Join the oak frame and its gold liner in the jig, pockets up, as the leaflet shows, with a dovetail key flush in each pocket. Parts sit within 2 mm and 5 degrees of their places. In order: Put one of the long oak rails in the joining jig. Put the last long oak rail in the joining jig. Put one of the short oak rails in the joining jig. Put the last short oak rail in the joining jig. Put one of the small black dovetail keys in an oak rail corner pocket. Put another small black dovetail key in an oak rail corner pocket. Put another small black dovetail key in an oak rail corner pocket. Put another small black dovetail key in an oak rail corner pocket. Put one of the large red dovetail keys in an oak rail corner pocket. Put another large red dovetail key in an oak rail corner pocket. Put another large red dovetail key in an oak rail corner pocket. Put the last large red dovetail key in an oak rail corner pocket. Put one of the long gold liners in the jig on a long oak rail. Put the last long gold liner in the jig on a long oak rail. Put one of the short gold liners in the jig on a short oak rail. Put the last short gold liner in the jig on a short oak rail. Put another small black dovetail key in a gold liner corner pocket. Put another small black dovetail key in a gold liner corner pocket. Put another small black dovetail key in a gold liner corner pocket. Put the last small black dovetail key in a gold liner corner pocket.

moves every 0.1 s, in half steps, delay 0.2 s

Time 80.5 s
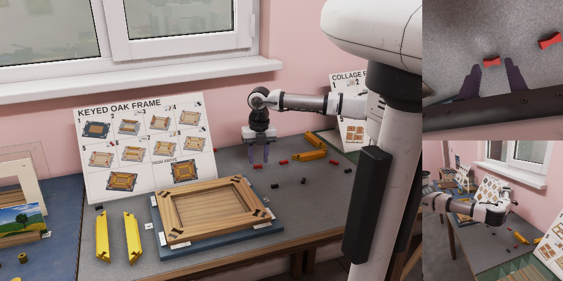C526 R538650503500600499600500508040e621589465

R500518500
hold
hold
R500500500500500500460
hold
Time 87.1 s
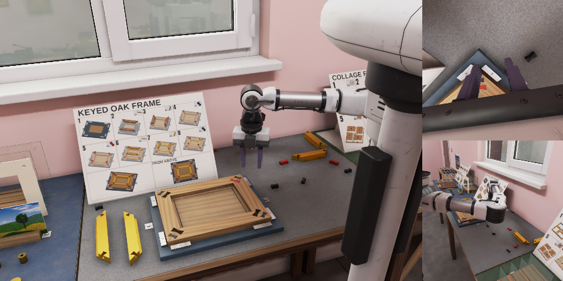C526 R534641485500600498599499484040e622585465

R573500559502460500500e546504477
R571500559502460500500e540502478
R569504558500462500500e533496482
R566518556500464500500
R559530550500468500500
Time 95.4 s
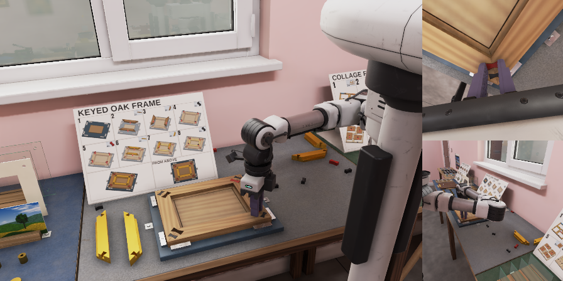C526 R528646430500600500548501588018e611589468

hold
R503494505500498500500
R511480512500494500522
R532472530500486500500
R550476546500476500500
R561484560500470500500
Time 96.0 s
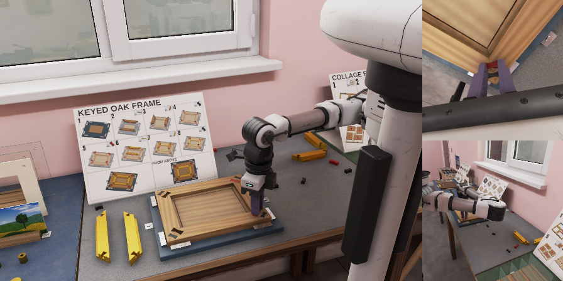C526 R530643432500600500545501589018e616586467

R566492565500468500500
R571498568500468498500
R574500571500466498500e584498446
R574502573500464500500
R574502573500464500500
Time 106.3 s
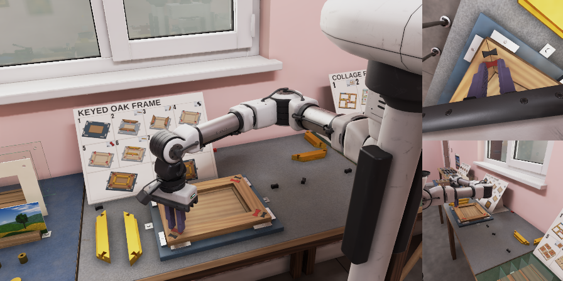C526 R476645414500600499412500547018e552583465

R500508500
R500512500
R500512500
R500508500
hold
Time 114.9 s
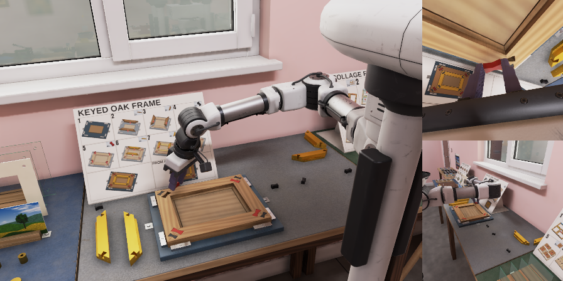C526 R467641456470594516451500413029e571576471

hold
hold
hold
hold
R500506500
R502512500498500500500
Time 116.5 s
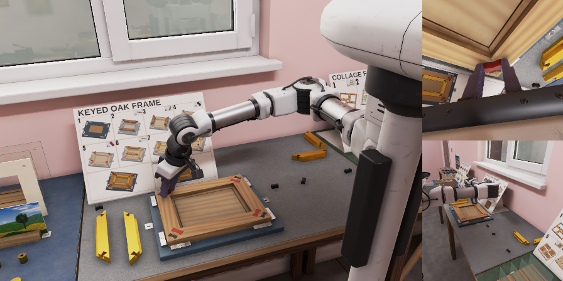C526 R465645454470594515452499412029e570578470

R500486500503500505500
R500488500504500509500
R500492500504500509500
R500494500504500507500
hold
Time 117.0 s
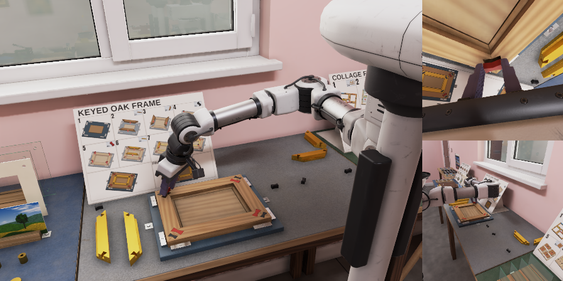C526 R465643454466592518452499412029e572577471

hold
hold
R500506500
R500512500500502498500
R500514500
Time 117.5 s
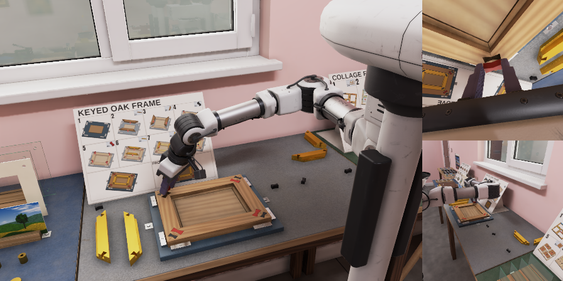C526 R465642454463591519452499412029e572577471

R500512500500500498500
R500510500
R500508500
hold
hold
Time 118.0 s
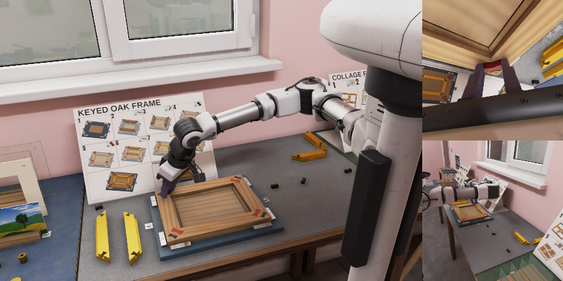C526 R464645454465592519452499412029e572578471

R500494500
R500488500500500498500
R500486500497500495500
R500490500494500491500
R500492500494500491500
R500494498496500493500
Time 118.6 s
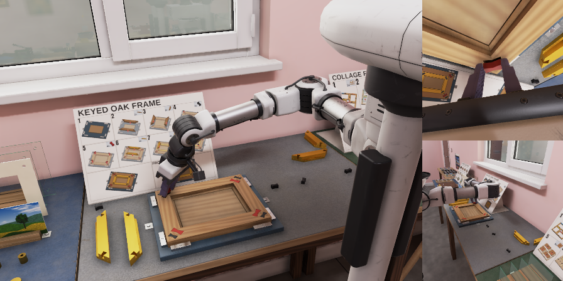C526 R465643454467593517452499412029e570576471

R500496500
R500498500
hold
R500500500
hold
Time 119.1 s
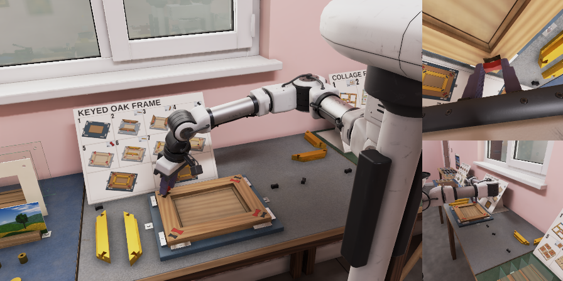C526 R465642454471595515452499412029e569575470

R500502500500500502500
R500506500501500506500
R500508500504500507500
R500508500504500507500
R500508498504500507500
R500508500503500505500
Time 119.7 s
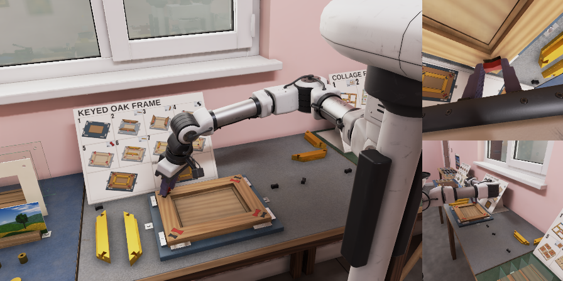C526 R465644454467593517452499412029e571577471

R500508500
R500510500
hold
hold
hold
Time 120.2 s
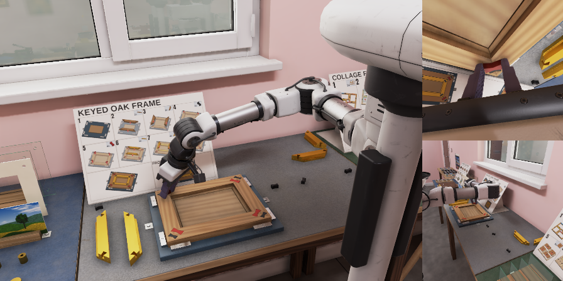C526 R465646454465592518452499412029e572578471

R500500500500500500510
R500500500500500500506
hold
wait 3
R499498502
R491490506
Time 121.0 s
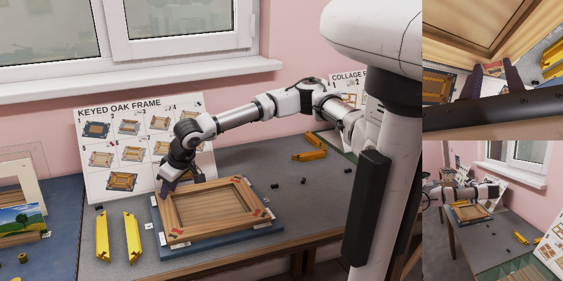C526 R465646454465592518452499412035e572578471

R481482508
R485486508
hold
hold
R500500500500502502483
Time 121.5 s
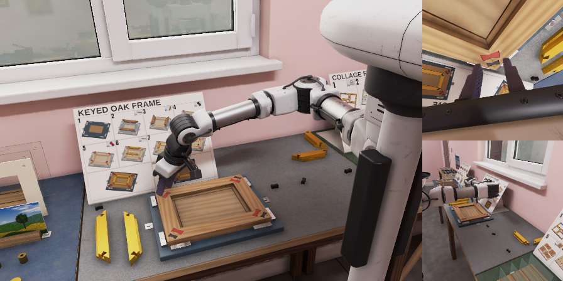C526 R462643456465592518452499412035e570577470

hold
R500502500500500500500
hold
hold
hold
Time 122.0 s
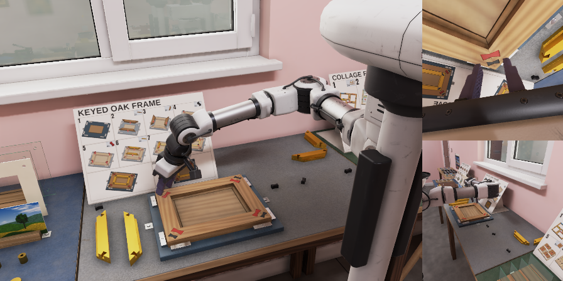C526 R462643456464592519451499413027e570577470

R500502500
R500508500
R500516500
R500516500
R500512500
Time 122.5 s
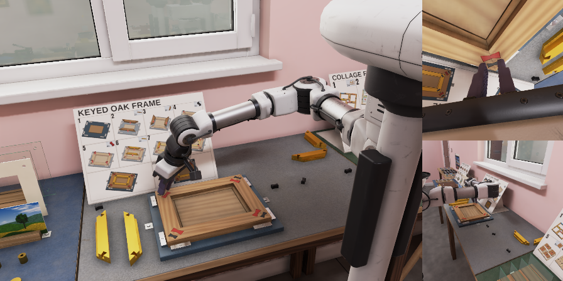C526 R462645456464592518451499413018e570578470

R500506500
hold
hold
R497492497500502498500
R491478490497506497520
R474472475493514496500
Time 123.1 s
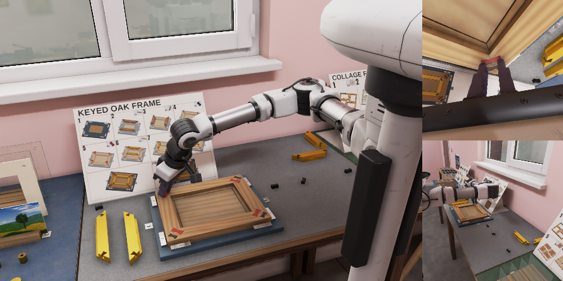C526 R462646455465592519451499413018e569578470

R458476459490524492500
R449486450487528489500
R447496447487530487500e414506467
R446500445487532487500
R444500443485532489500
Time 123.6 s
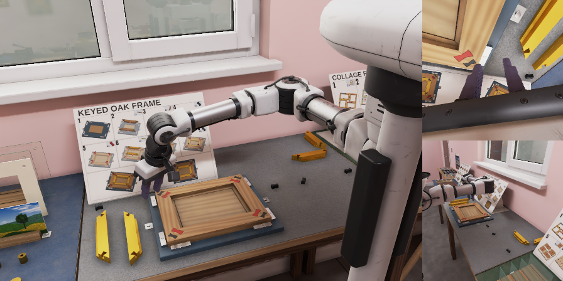C526 R451641445477596516433496425038e551576465

R444500443485532489500
R444502443487532487500
R444502443487532487500
R444504443487530489500
R447512447488530491500
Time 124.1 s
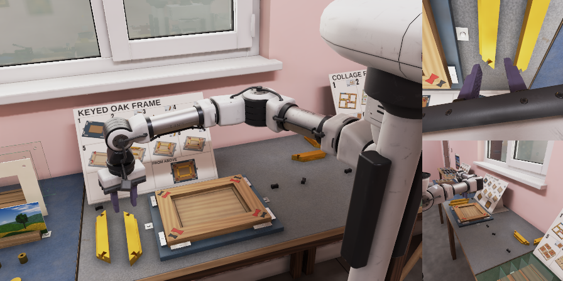C526 R436641430493599508414498449038e528578450

R452522452488528491500
R468530466492518494500
R484530483497508497500
R493518497
R498506500
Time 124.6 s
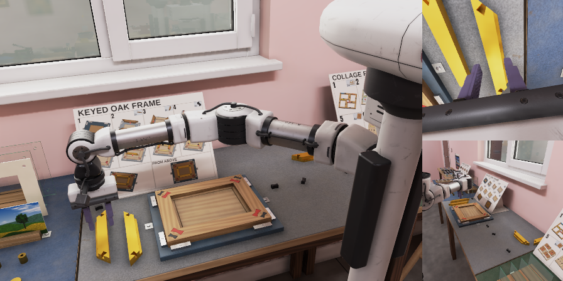C526 R426647419502600501405502468038e515582436

hold
hold
R500510500499500502500
R500518500
R500522500
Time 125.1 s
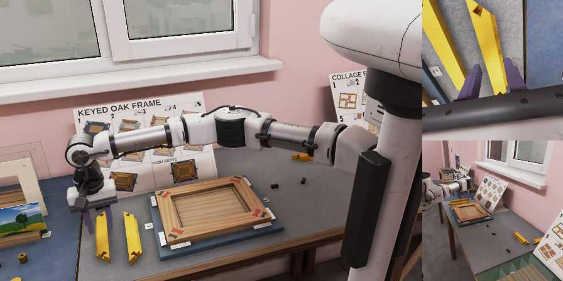C526 R426649419501600500405501468038e515583436

R500520500
R500512500
hold
hold
R500500500500500500462
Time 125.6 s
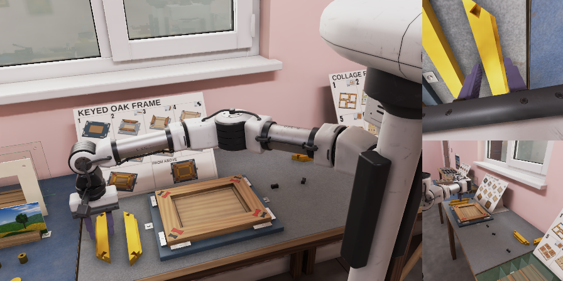C526 R426653419500600500405500468038e515585436

hold
hold
hold
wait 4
R500484500
R502466501
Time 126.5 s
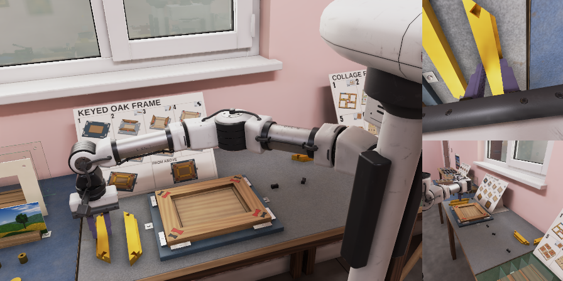C526 R426653419500600500405500468025e515585436

R511446502500506500500
R523436503500514500500
R541452507500524500500
R554476510500530498500
R560494511500534498500
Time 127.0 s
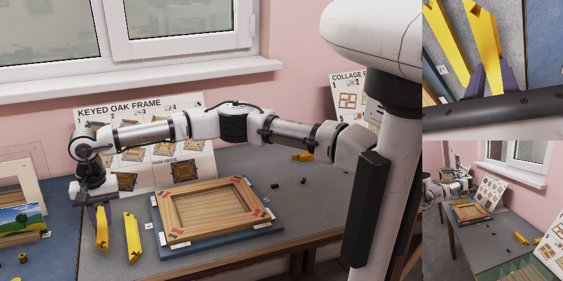C526 R429641420500600500403500475025e519579441

R564498510500536500500
R566500511500536500500e554506549
R566500511498538499500
R564500512498538499500
R566500511500538498500
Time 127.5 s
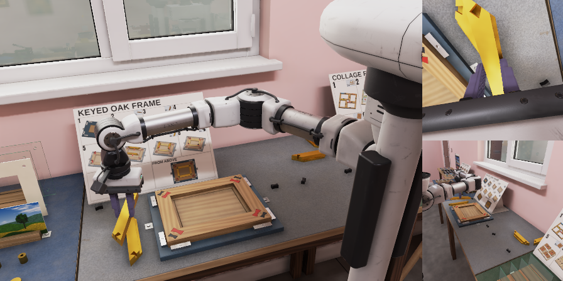C526 R446639423500600500400500507025e533579454

R566500511500538498500
R566500511500536500500
R566500511500536500500
R566500511500538498500
R564500512500538498500
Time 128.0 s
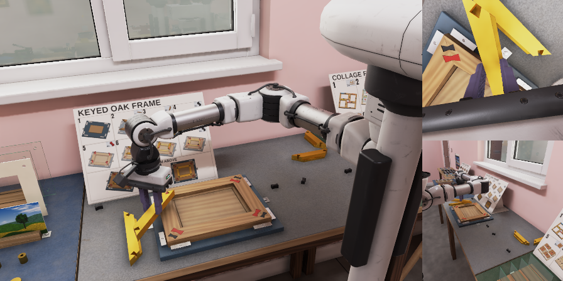C526 R463639426499600500409499541025e549578464

R564500512500536498500
R566500511500536500500
R566500511500538500500
R564500510500538498500e557510516
R562500510498536499500e557508516
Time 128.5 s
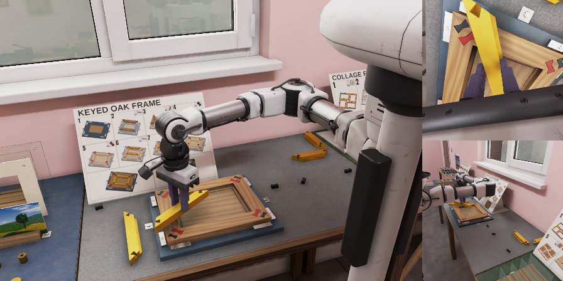C526 R481639429500600500429500570025e565578469

R558504511500532500500e558504511
R554508510500530500500e553502508
R540514505500522498500
R523516503500514498500
R511510502
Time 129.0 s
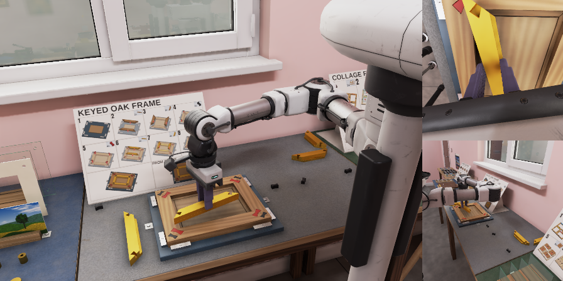C526 R497640431500600500454500589025e579579472

hold
hold
hold
R498506500
R500512500500502502500
R501514498
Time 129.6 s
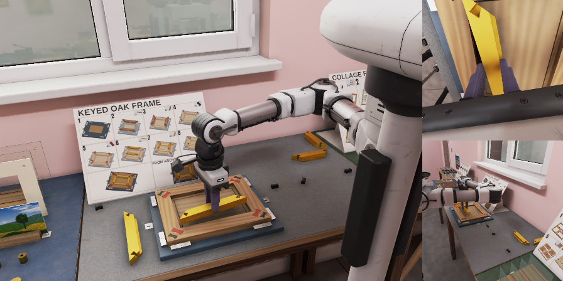C526 R499642431501600500457501590025e580580472

R501514498500504500500
R503512493500508500500
R506508488500514500500
R507504486500516500500
R506502488500514500500
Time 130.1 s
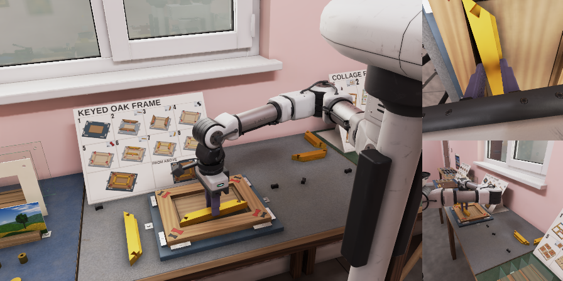C526 R499645430500600500462500592025e581582472

R504502491500510500500
R504502491500506500500
R503504493
hold
hold
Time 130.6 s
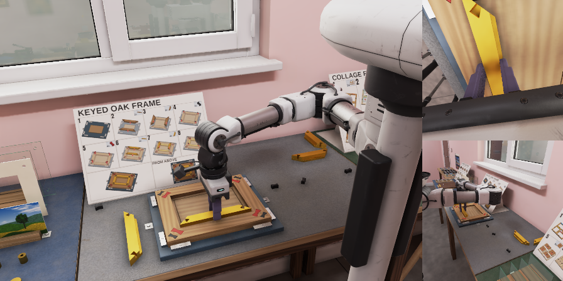C526 R501646427500600500471500596025e580582472

R500502500
hold
hold
R500502500498500500511
hold
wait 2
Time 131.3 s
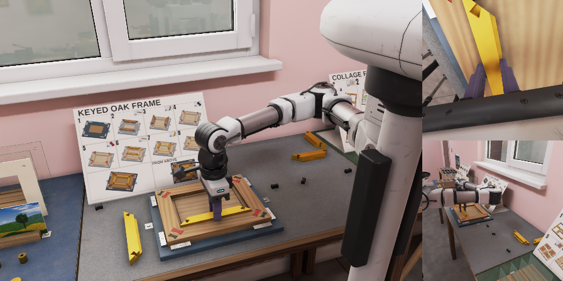C526 R501646427500600499471501596025e580582472

hold
hold
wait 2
R498484499
R493470497500496500503
R481466496500484500500
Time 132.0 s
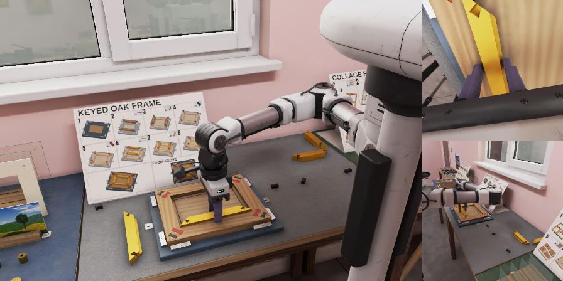C526 R501646427500600499471501596036e580582472

R466470496502472500500
R457482493500464500500
R453492492500462500500
R453498492500462500500
R453500492500462500500
